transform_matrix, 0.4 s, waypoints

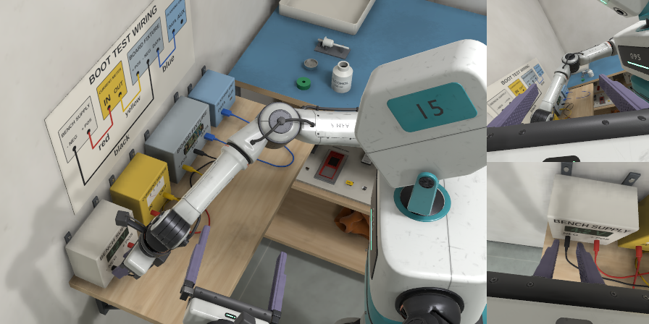R 669 -6 67, 52 -17 -84, -32 -95 -1, 36. L 379 145 402, -5 -100 -7, -95 7 -32, 128. Camera 279 835 1427, 9 -65 -75, -99 -12 -1
right matrix: 0.794 -0.320 0.517 0.669 -0.272 -0.947 -0.168 -0.006 0.544 -0.007 -0.839 0.067; gripper: 0.036
left matrix: -0.320 -0.946 -0.054 0.379 -0.048 0.073 -0.996 0.145 0.946 -0.316 -0.069 0.402; gripper: 0.128

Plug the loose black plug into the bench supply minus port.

right matrix: 0.824 -0.318 0.468 0.616 -0.281 -0.948 -0.149 -0.031 0.491 -0.009 -0.871 0.128; gripper: 0.093
left matrix: -0.320 -0.946 -0.053 0.379 -0.049 0.072 -0.996 0.145 0.946 -0.316 -0.069 0.402
